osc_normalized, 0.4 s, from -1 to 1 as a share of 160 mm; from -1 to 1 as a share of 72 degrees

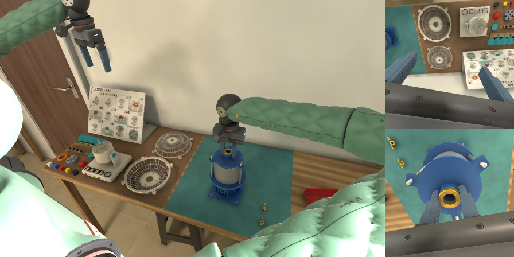R 657 -99 999, 0 0 -100, -21 98 0, 32. L 516 350 1334, 0 0 -100, 8 100 0, 110. Base. Camera 108 -363 1571, 64 49 -59, 56 -82 -8

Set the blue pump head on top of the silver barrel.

[0.002, 0.000, -0.015, 0.000, 0.000, 0.000, 0.17, 0.000, 0.000, 0.000, 0.000, 0.000, 0.000, -1.00, 0.000, 0.000, 0.000]
